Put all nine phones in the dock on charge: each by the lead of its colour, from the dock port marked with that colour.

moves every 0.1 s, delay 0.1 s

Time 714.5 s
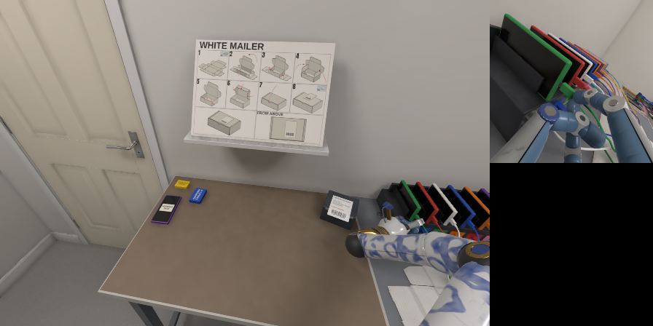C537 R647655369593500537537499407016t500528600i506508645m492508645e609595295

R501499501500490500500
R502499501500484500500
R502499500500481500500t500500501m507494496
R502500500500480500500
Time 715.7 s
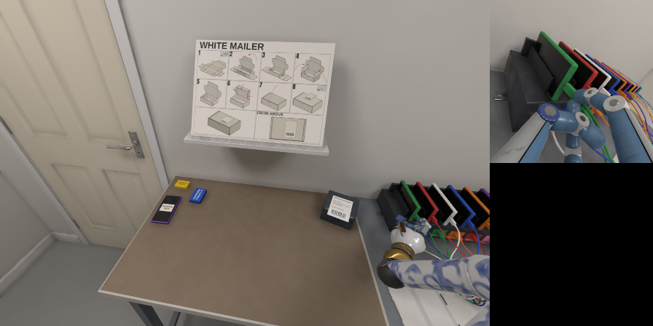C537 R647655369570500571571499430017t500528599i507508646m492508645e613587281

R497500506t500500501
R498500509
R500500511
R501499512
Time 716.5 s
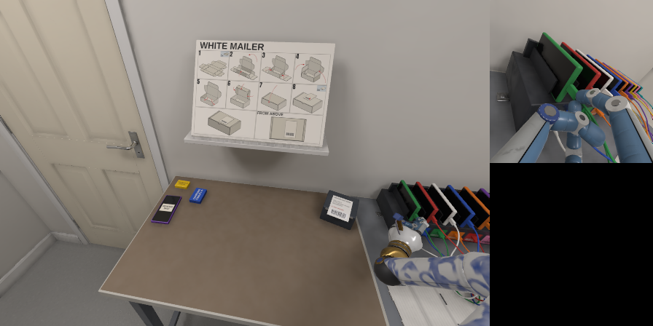C537 R646655371571500571571500429021t500528601i508511646m491511646e613587283

R500499504
R500499501m506493497
R500500500e503501495
R500500500t500500501
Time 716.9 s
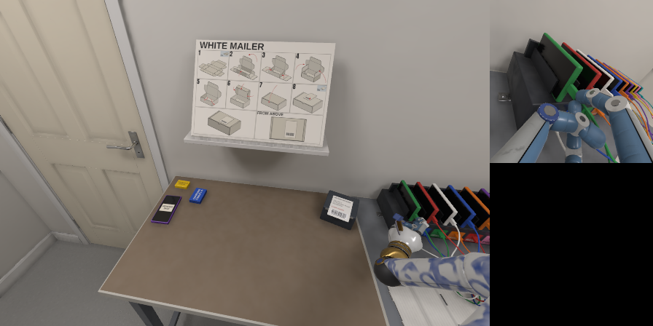C537 R646655369570500571571500430019t500528599i507509646m491510646e613587281

Ri495496497
Rt500500502m506497497
hold
Ri506504500m496503500
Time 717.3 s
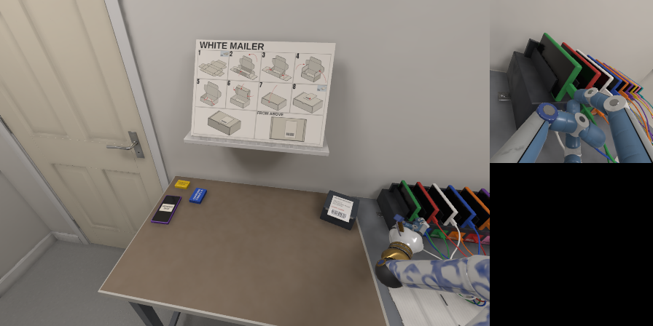C537 R646655369570500571571500430018t500528601i507508646m491508646e614587281

Rt500500498m494503499
Ri506503499
Ri504501500m496501500
Ri501498501m499499501
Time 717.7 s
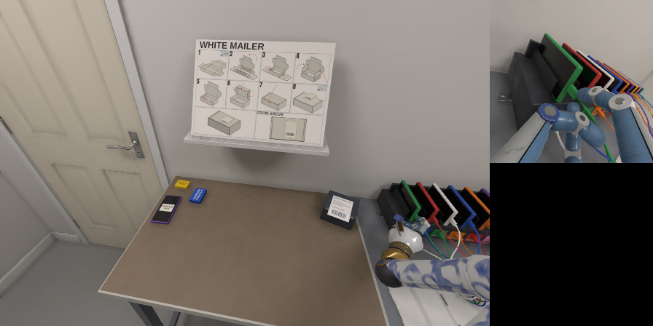C537 R646655369570500572572500430025t500528599i513511645m486511645e614587281

Rm501498501
Rt500500501i500497501m501497501
hold
Rt500500502
hold
Rt500501502
hold
Rt500500501
hold
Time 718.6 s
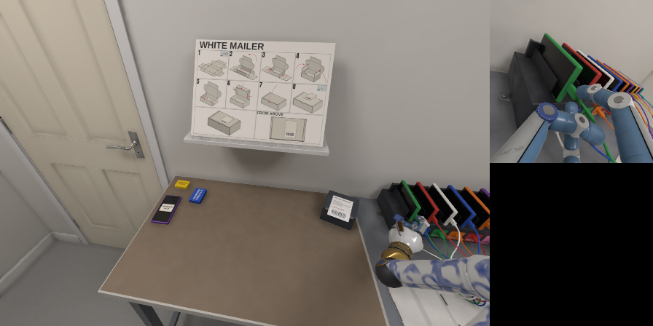C537 R646655369570500572572500430024t500528602i514508646m486508647e614587281

R496500499
R492500498
R486499495
R481499493500501501500
R478499493500503504500
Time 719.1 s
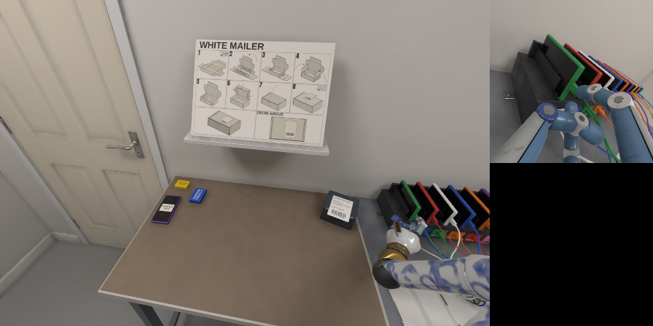C537 R640655367570500572572500430024t500528602i514508646m486508647e613586282

R480497496499504507500
R484494501498507511500
R486493506498509514500
R486494509498510515500
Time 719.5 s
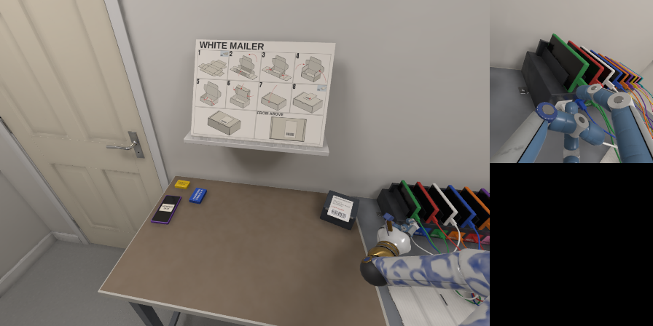C537 R633653367575513564564509424024t500528602i514508646m486508647e609581282

R486495510498510516500
R486496510498510516500
R486497509498509516500
R486498509498509516500e495496504
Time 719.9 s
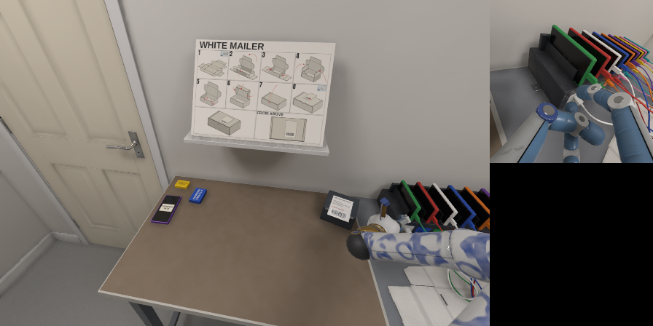C537 R627652371579533553549519415024t500528602i514508646m486508647e605577284

R486498509498510516500e496499505
R487499510497510516500
R487498510497510516500
R487498509498510516500
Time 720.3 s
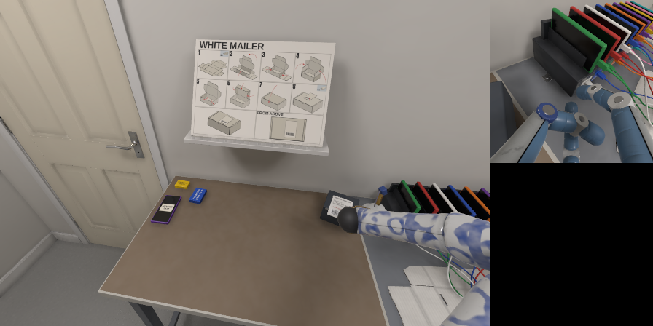C537 R622652374576550541533525409024t500528603i514508646m486508647e603576287

R487498509498509516500
R487498509498509516500
R487498509498510516500
R487499510498510516500
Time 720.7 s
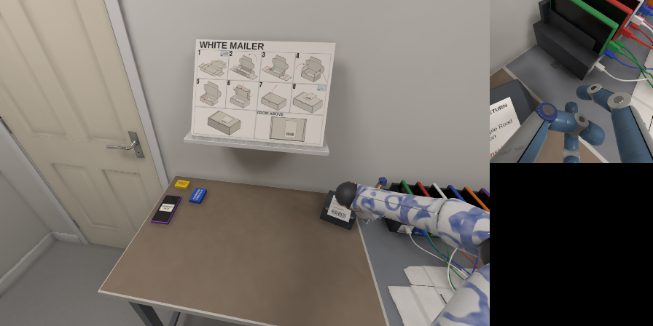C537 R616652378567568529513527405024t500528602i514508646m486508647e602578291

R488499510498509516500e501512510
R488499509498509516500
R488498509498510516500
R487498509498510516500
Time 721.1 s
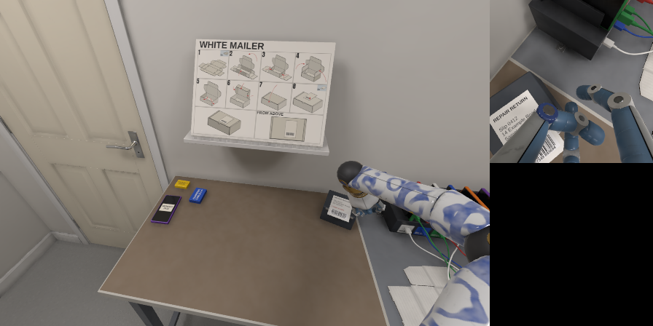C537 R610652381552584518493525403024t500528602i514508646m486508647e602582295

R487499509498509516500
R489500509498509515500
R489499509498509515500
R488500509498510516500
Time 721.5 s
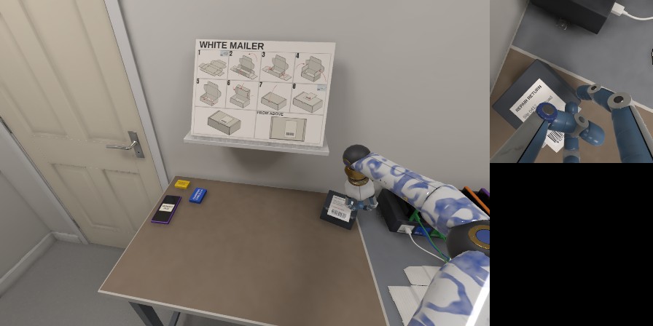C537 R603652385530595507472516405024t500528602i514508646m486508647e600587301

R488501508498510516500
R488503509498509515500
R489505508498509515500
R492505507498507512500
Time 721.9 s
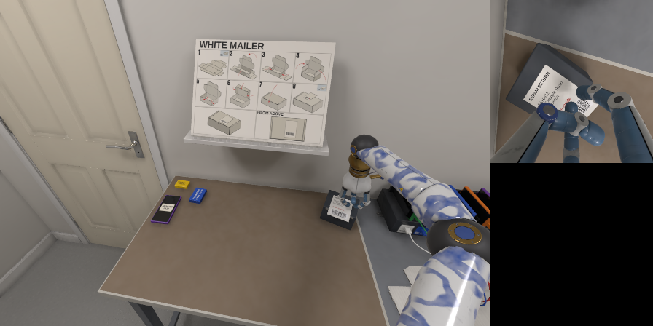C537 R598653388511599502458506410024t500528602i514508646m486508647e598594307

R494503504499505508500
R497502502
R499500501500501501500
R500500500
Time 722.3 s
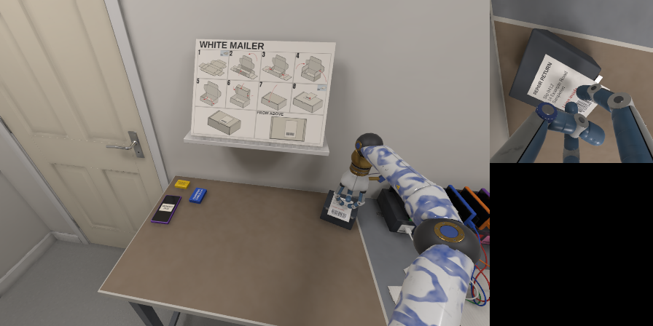C537 R596654390501600500452500412024t500528602i514508646m486508647e597596309

hold
Rt500487523i499499500m501500500
Rt500457541i504502500m496502500
Rt500453537i509505500m491505500
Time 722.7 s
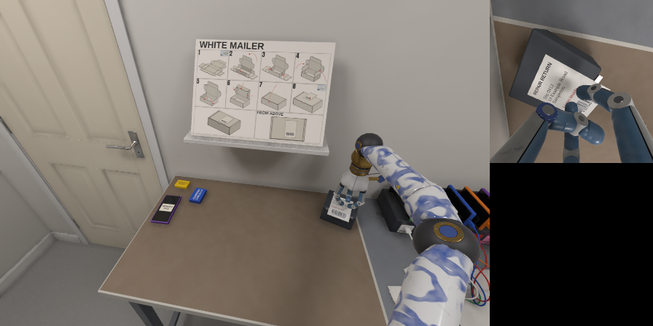C537 R596654390501600500452500413019t500522616i514508646m487508647e597596309

Rt500458520i513508500m486508500
Rt500472507i515509500m484509500
Rt500479502i516510500m484510500
Rt500481501i517510500m484510500
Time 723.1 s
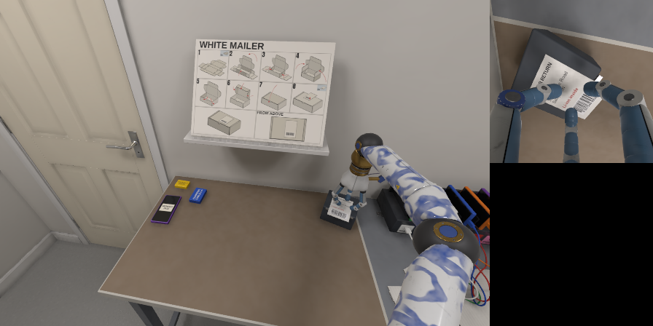C537 R596654390501600500452500413046t500471646i527516646m472516647e597596309

Rt500481500i517510500m484510500
Rt500479500i517509500m483509500
Rt500480500i516509500m483509500
Rt500483500i516509500m483509500
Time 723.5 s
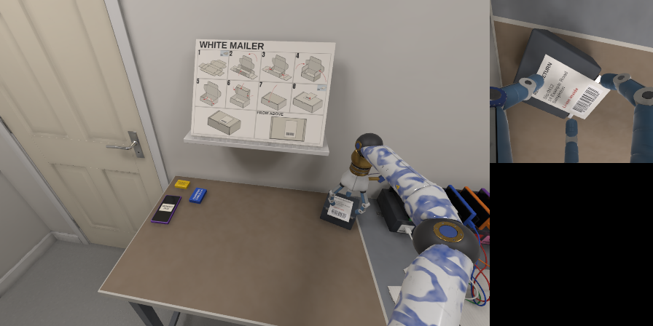C537 R596654390501600500452500413093t500446646i548527647m453527647e597596309

Rt500483500i516509500m486508500
Rt500480500i513507501m484509500
Rt500482498i514508497m484509496
Rt500484494i516509493m484509493
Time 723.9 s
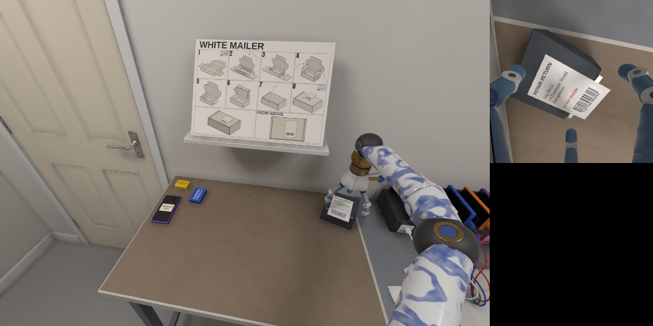C537 R596654390501600500452500413140t500421647i567538647m432539647e597596309

Rt500484490i517510489m485509489
Rt500482488i518511487m484510488
Rt500482486i517510487m483510487
Rt500488491m488507491
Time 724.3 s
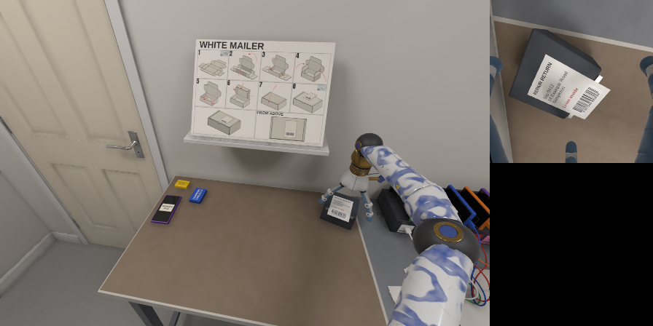C537 R596654390501600500452500413142t500400635i586550636m414550636e597596309

Rt500494494
hold
Ri499500500
R500500502t500506505i494496505m506497504
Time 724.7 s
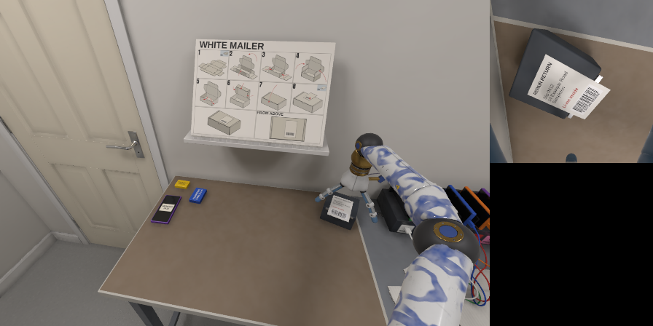C537 R596654390501600500452500413142t500392627i594555629m405555629e597596309

R501500504t500511510i489494508m511494508
R501501507t500512510i489493508m511494507
R502502510500500501500i491495506m510494507
R502503512t500508504i493496504m508495505
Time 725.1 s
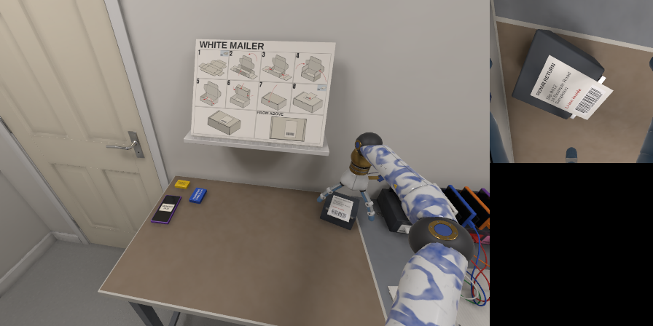C537 R596655392500600500452500413142t500402637i584548637m415549636e594598312

R502505512t500502501i498499501m501499501
R502508511t500502501i498499501m502499501
R502511510t500508504i487493506m512493506
R502514508t500500501i501501500m500500501
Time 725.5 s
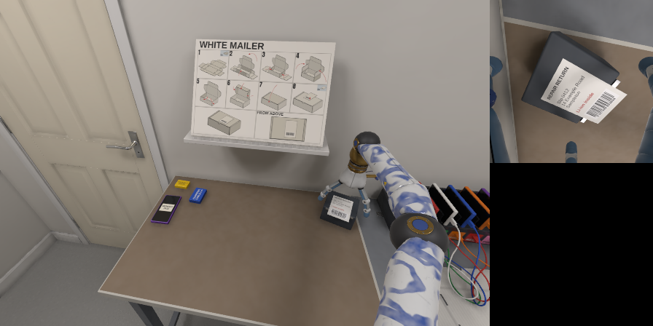C537 R597657397499600499452499412142t500407639i579546640m420546639e588602317

R501517504t500502501i497498502m504498502
R500518502t500497499i507504497m495503498
R500518501t500498499
R500515500m496502498
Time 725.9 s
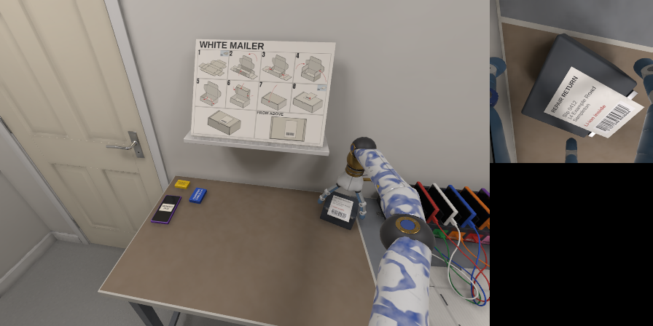C537 R597666399500600499452499412142t500408641i579546641m422545641e588606318

R500511500
R500506500
hold
hold
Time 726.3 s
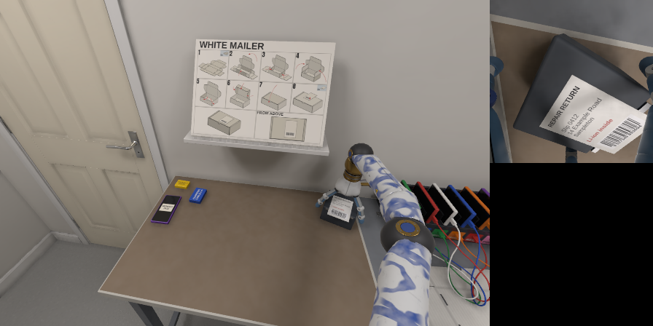C537 R597669399500600500452500412142t500407640i580546640m420546640e589607318

Rt500502502i499500501
Rt500507504i495497503m503498503
Rt500507504
Rt500505503i495497503m504498503
Ri497498502m506497503
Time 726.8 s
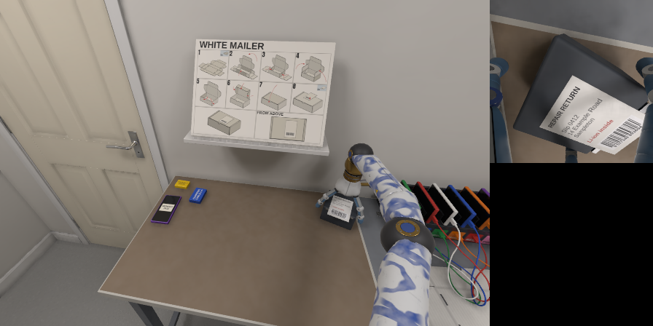C537 R597669399500600500452500412142t500414644i576544643m422545643e589607318

Rt500501501i498499502m506497503
Rt500502501i498499502
Rt500503501i497498502m502498502
Rt500504501i496497502m502499501
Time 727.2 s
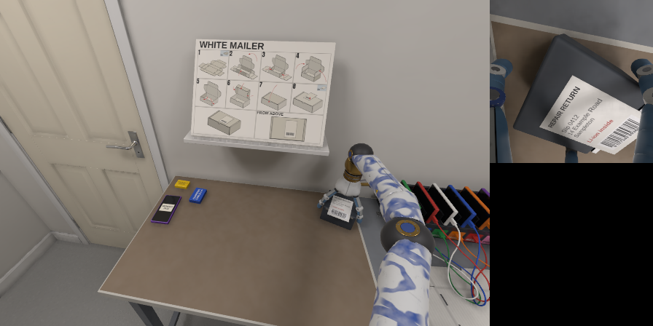C537 R597669399500600500452500412142t500416645i574543645m427542645e589607318

Rt500503501i500499500m498501499
Rt500503501
Ri501501500
Rt500504500i500501500
Rt500504500
Rt500504500
Rt500503500
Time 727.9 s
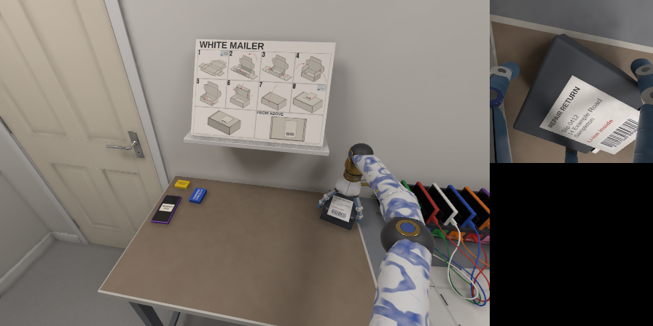C537 R597669399500600500452500412142t500427647i574543645m426543644e589607318

hold
Rt500502500
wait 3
Rt500497500i498499501
Rt500507502i485491505m513492505
Rt500522504i466480508m532482508
Rt500537501i448470503m550471504
Rt500533499i447471501m551472501
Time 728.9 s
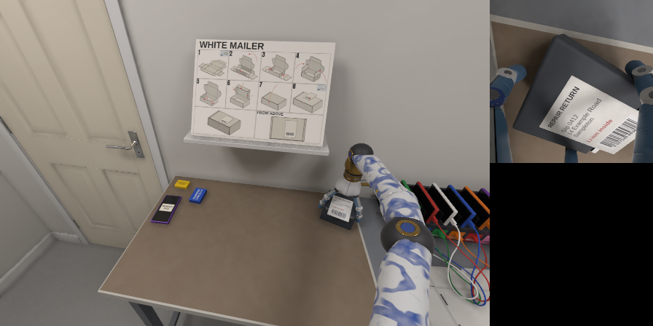C537 R597669399500600500452499412125t500440650i567536647m433536647e589607318

R501502502t500525498i449475500
hold
R501502502500500500500
hold
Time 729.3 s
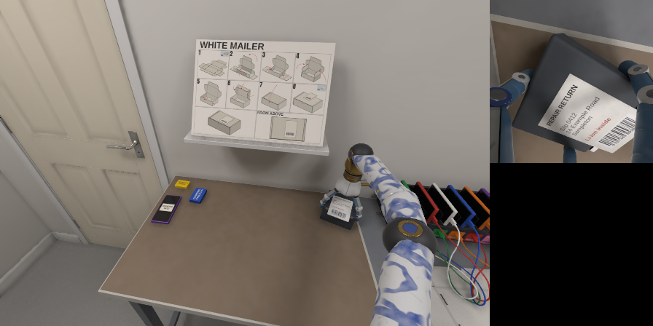C537 R597668399500600500452500412120t500444651i566534648m435534648e590607318

Rm549477500
hold
R501501501
R501500501
R501498502
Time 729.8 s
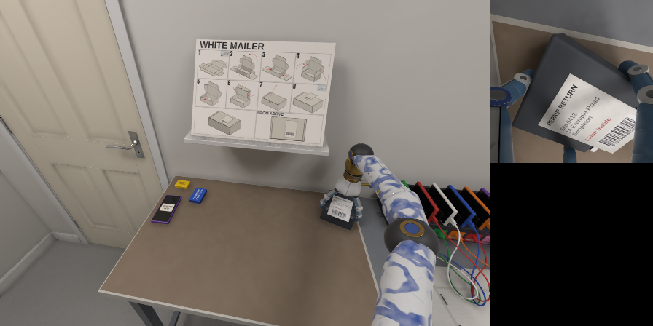C537 R597668399500600501452501412120t500444651i566534648m435534647e591607317

R501495502
R501492501
R500490501
R500488497
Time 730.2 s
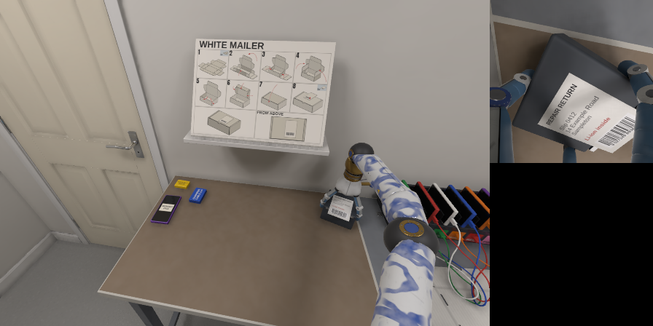C537 R597668398500600500452500412119t500443651i566532648m435532648e590606317

R500487493
R501487489
R501489486
R501484483
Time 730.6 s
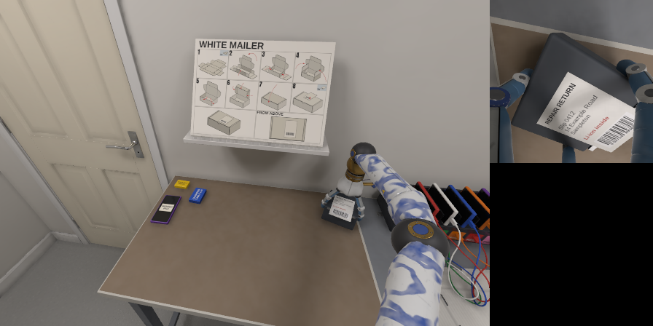C537 R597666395500600500452500412119t500442651i565531648m435531648e594604313

R501484480
R501488478e519494481
R501493478e519497480
R502493478e517494479
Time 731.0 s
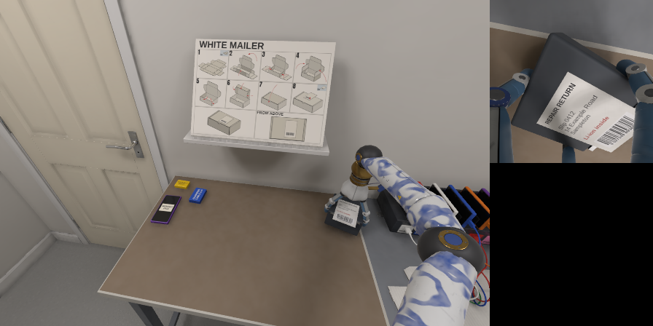C537 R598664387500600500452501412119t500442651i565531648m435531648e602601305

R502492476e515490479
R502492476e513489479
R502492476e512491480
R501493476e511491480
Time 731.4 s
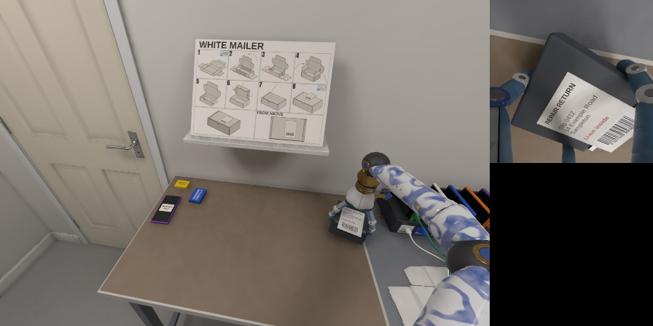C537 R599664377500600501452501412119t500442651i565531648m435531648e609598295

R501492477e510492481
R501492477e509492481
R502493478e508493482
R501493481e506493484
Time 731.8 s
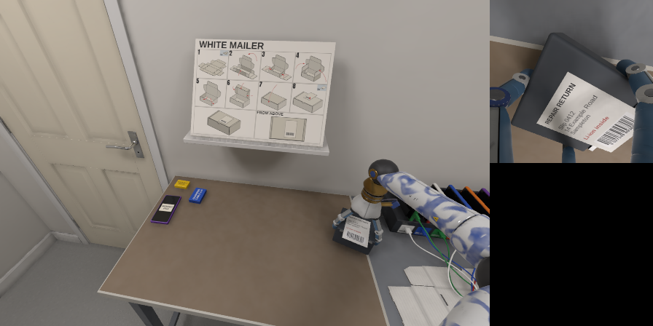C537 R600664368500600501452501412119t500442651i565531648m435531648e614595287

R500494484e505494487
R500494486e504495489
R501495487e503496491
R501496491e502498494
